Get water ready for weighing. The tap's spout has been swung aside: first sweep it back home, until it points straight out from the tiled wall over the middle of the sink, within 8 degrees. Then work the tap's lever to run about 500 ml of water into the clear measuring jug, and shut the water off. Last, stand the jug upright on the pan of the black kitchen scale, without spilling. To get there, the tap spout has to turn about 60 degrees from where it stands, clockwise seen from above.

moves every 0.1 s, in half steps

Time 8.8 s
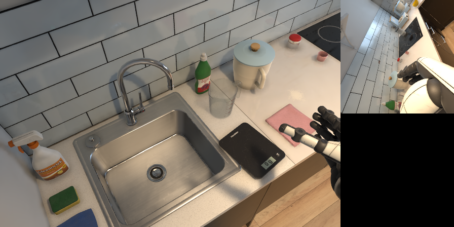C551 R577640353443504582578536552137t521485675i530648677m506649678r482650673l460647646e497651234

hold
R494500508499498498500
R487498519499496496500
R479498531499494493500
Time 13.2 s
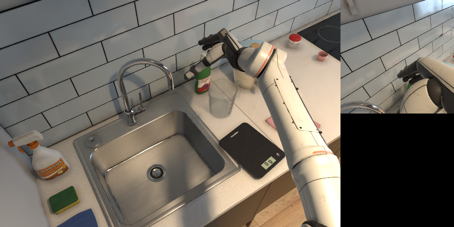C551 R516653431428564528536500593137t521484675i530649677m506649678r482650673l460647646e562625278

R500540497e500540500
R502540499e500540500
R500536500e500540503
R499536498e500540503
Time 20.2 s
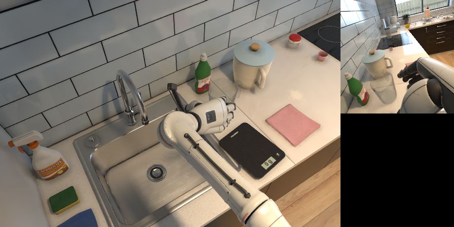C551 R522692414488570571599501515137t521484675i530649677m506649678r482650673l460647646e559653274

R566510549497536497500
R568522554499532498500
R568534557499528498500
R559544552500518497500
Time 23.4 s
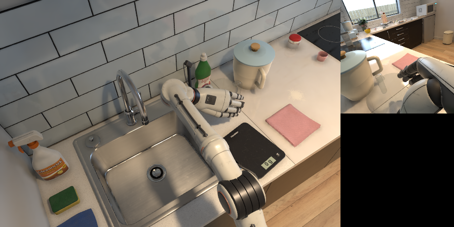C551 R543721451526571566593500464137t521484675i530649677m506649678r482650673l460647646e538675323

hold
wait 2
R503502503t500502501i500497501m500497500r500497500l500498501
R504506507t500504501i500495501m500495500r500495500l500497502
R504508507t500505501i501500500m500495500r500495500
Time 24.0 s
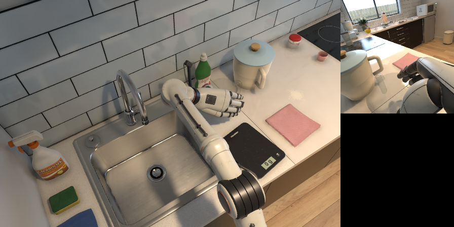C551 R544722452526571566593500464137t521486676i529646678m506646678r482647673l460645647e537676324

R504506505t500507501i500503499m500495500r500495500
Rt500501500m500495500r500495500l500499501
Rm500495500r500495500l500498501
Rm500495500r500495500l500497502
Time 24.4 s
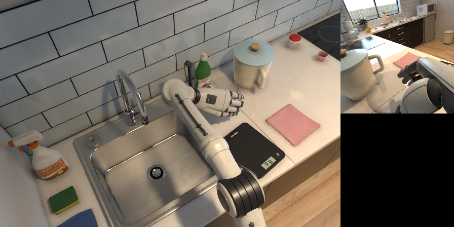C551 R544723453525571566593500464135t522488676i530650676m506640678r482640673l460642649e537677324

Rm500495500r500495500l500495502
Rm500495500r500495500l500496502
Rm500495500r500495500l501500500
Rm500495500r500495500l500501500
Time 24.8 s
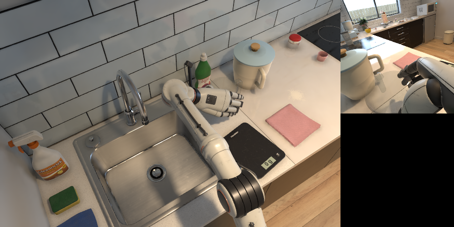C551 R544723453525571566593500464131t521489676i530649677m506634678r482634673l460638651e537677324

Rt500499500m500495500r500495500l500496502
Rm500495500r500495500l500496502
Rm500495500r500495500
Rm500499500r500495500l500497501
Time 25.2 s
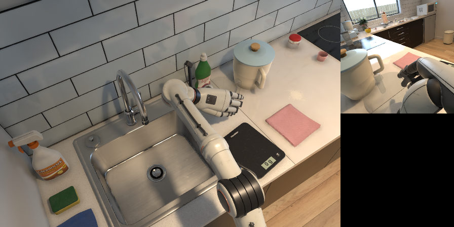C551 R544723453525571566593500464130t521487676i530649677m506629678r483627673l461634652e537677324

Rt500511503i500491503m500498500r500505500l500499500
Rt500521504i500486504m500496500
Rt500527504i500484504m500493500
Rt500519502m500490499
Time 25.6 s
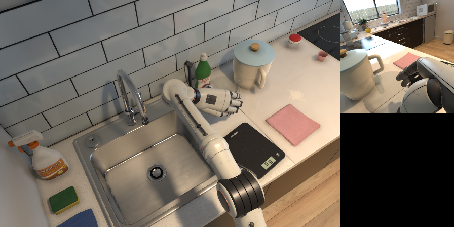C551 R544723453526571566593500464110t521502679i529638680m506629678r482632673l462628654e537677324

Rt500513501i500491501m500488499
Rr500499500
R502498499500500500500m500488499l499504499
Rt500514501r500498500
R500496497
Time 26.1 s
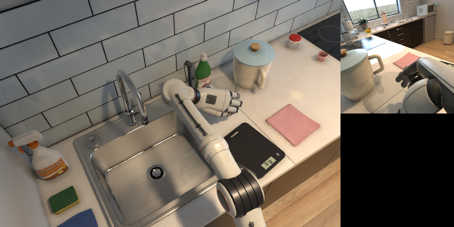C551 R544723453526571566593500464107t521502679i529633680m506627678r483630673l461632653e537677325

R500484497
R500466497
R498444494500496500500
R492434488500492500500
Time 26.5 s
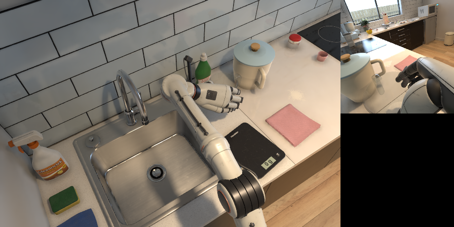C551 R543715452525571566594499466107t521502679i529633680m505627678r482630673l461632653e538676324

R481452475500480500500
R471478464500470500500
R466494458503466500500
R466498458501464502500
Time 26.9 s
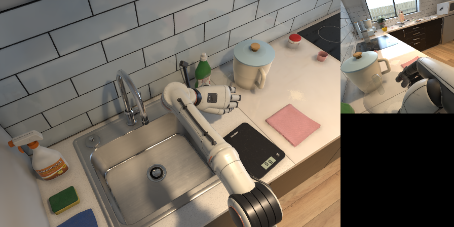C551 R536711445509570570599500487107t521502679i529633680m505627678r482630673l461632653e542666310

R469498461500466500500
R469498461500466500500
R469498461498466501500
R470496462498464501500
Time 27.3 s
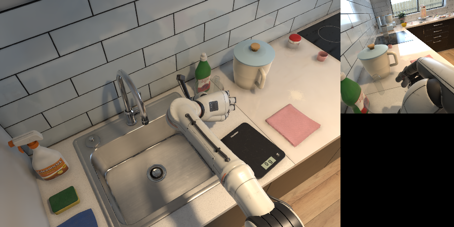C551 R528711438490571570599500514107t521502679i529633680m505627678r482630673l461632653e549658295

R470496465500464500500
R470498465500464500500
R470498465500466500500
R471498464500466500500
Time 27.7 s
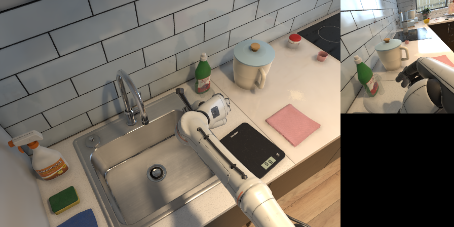C551 R521711431474570566593499538107t521502679i529633680m505627678r482630673l461632653e556654282

R471498467498466501500
R471498470498464501500
R470496468500464500500
R470496468500466500500
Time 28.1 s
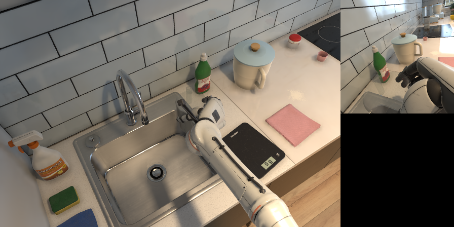C551 R512711422455571555577500564107t521502679i529633680m505627678r482630673l461632653e561653272

R470498468499466498500
R468498469499464498500
R465498466498464501500
R467498468498466501500
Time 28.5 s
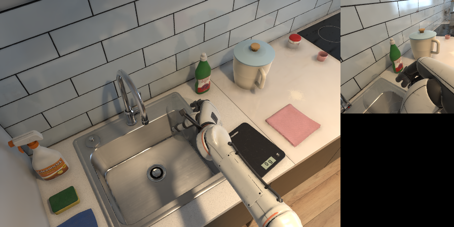C551 R504712414443571540558500582107t521502679i529633680m505627678r482630673l461632653e564653266

R468502472500468500500
R469506477501470502500
R470512481501470502500
R470520484500472500500
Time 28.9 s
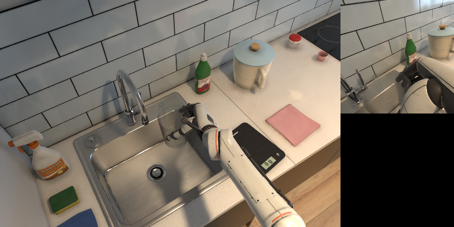C551 R496714409435571527537499593107t521502679i529633680m505627678r482630673l461632653e564653264

R473526487498474501500
R474530491498476501500
R473534494500476500500
R472538495500476500500
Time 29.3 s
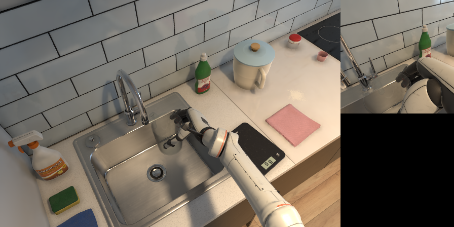C551 R491722406432572514520500598107t521502679i529633680m505627678r482630673l461632653e563653268

R470544497500472503500
R466550495500470503500
R464552495500468503500
R461556494501466502500
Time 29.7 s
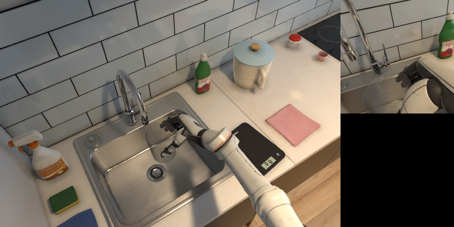C551 R483733404430571498497500600107t521502679i529633680m505627678r482630673l461632653e560654278

R462560496501466502500
R461568494498466501500t499514501m501489500l500499500
R466570495500474503500
R475572495500484503500
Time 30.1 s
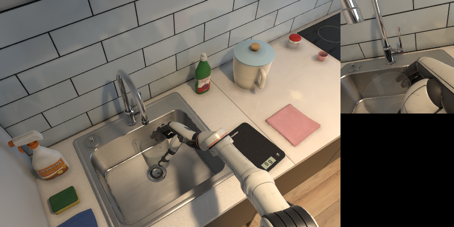C551 R476749402432572482475500597107t520502679i529633680m506627678r482630673l461631653e556657293

R483570493
R490566495
R495556494
R496542495
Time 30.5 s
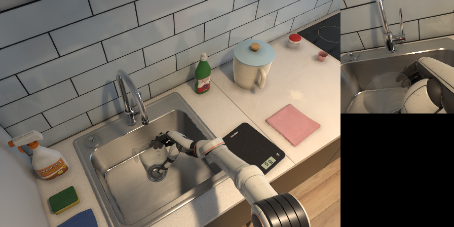C551 R474763401432571481473500596107t520502679i529633680m506627678r482630673l461631653e553660301

R497524497
hold
hold
hold
R502500499
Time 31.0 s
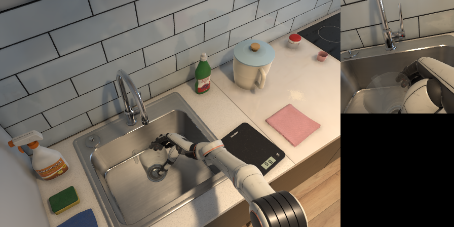C551 R473765401432571481473500596107t520502679i529633680m506627678r482630673l461631653e552660303

R502506499t501513501i499497500
R500510497
R499510498
R502498499
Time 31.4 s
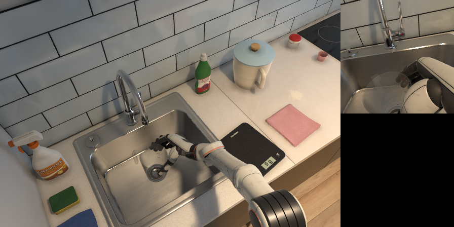C551 R474766401432571481473500596106t522502679i529632680m506626678r482630673l461631653e552661304

R502496499t500515501i500497500m500489500r500499500
Rt499515501
Rm500488499
Ri500496500r500499500l500499501
hold
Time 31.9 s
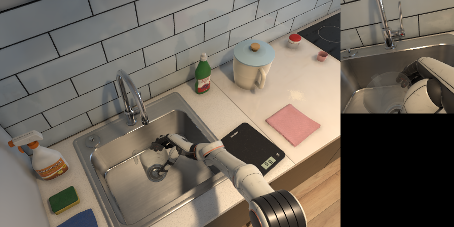C551 R474766401432571481473500596106t522502679i529631680m506626679r483629673l461631653e552661304

Rt499513500m500489499
R499498498t500506501i500499501m500495500l500500499
Rt500500501i500501500m500501500r500501500l500501499
Rt500499501i500501500r500502500l500503499
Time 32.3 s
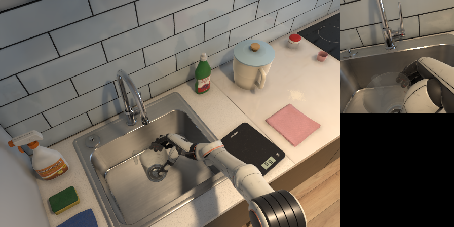C551 R473766401432571481473500596108t521500679i529632680m505626679r483629673l461630653e552661304

Ri500502500m500502500r500503500
Rt500499500i500503500m500502500r500503500
Rt500497500i500504501m500504500r500504500l500503499
Rt501489497i501510498m500515499r500514500l500510495
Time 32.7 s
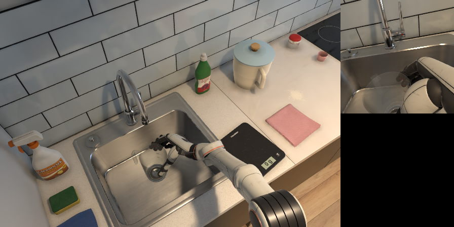C551 R473766401432571481473500596115t521497679i529636680m505630679r482632673l461634653e552661304

Rt501486496i501510498m500520499r500513500l500511495
Rt500490497i501509498m500515499r500510500l500510495
Rr500507500l499509495
Ri500502499l499505497
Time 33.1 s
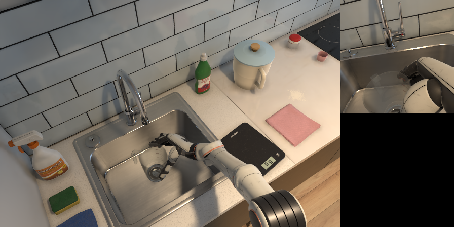C551 R473766401432571481473500596137t521485675i530646678m505649678r482648673l461645647e552661304

Rr500502500
Ri500503499
hold
hold
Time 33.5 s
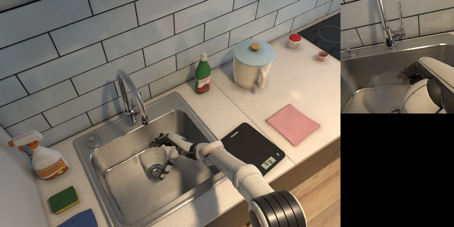C551 R473766401432571481473500596137t521485675i530646678m505649678r482650673l461644648e552661304

hold
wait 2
R504492499
R511484501
R521470503
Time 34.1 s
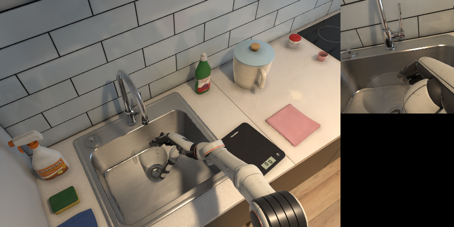C551 R474765401432571481473500596137t521485675i530647677m505649678r482650673l461644648e553660303

R527460506500498500500
R533448508
R539442508
R539442508
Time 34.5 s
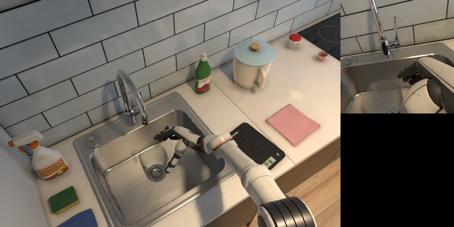C551 R482754403432571481473500596137t521485675i530647677m505649678r482650673l461644648e556658298

R533450508
R524462506
R517472504
R511484501
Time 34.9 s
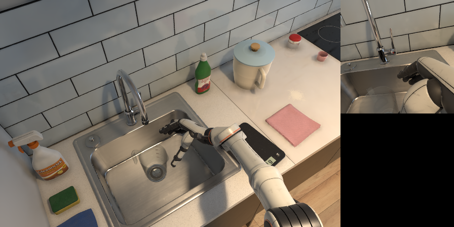C551 R487746405432571481473500596137t521485675i530647677m505649678r482650673l461644648e558657295

hold
hold
R499498498
R500496500t500508502i500497501m500497500r500497500l499496502
R498484504500502500500t500514501i500492500m500491500r500491500l500492504
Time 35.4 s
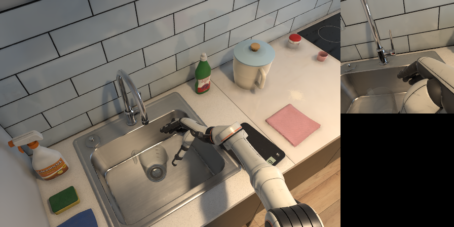C551 R488745405432571481473500596137t521486676i530646678m505649678r482649673l461642649e558657295

R497470508500506500500t500516501i500489500m500488500r500488500l500489505
R495452515500508503500t500511500i500490499m500488500r500488500l500489504
R494440521500510503500t500511500i500490500m500488500r500488500l500489503
R493432525500510503500t500513500i500487500m500488500r500488500l500488501
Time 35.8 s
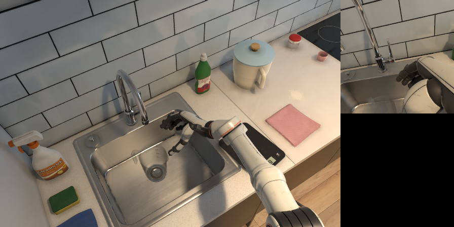C551 R487737408430570483477501597110t521503677i529633678m505635678r482635673l462626655e558656293

R491430526500510503500t500512500i500487500m500488500r500488500l499494499
R489436533501510504500t500511500i500488500m500488500r500488500l499496498
R486440542501512504500t500509500i500488500m500488500r500488500l499494499
R481450548500510506500t500509500i500488500m500488500r500488500l500490500
